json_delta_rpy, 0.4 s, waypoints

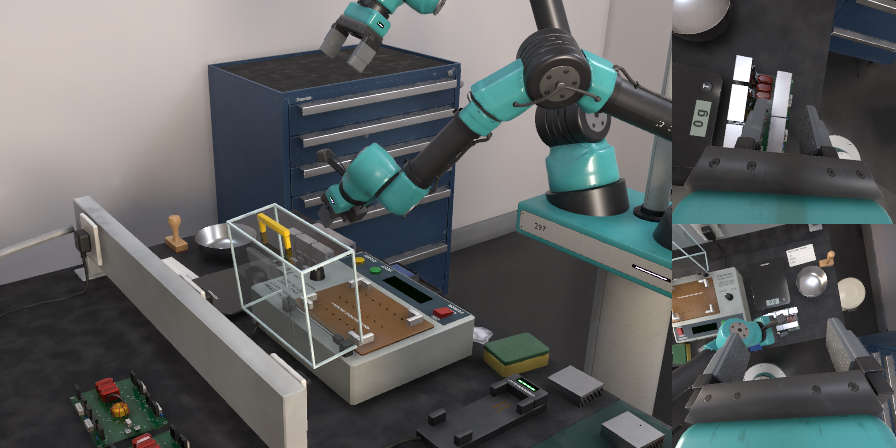R 556 -374 440, 60 -12 -79, -7 -99 9, 94. L 587 -363 107, 0 -67 -74, -100 -1 0, 40. Camera 1502 906 761, -54 -74 -40, -81 59 0

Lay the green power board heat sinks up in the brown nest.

{"left": {"position": {"x": -0.4, "y": -13.1, "z": -51.1}, "rotation": {"roll": -0.1, "pitch": -0.1, "yaw": 0.1}}}
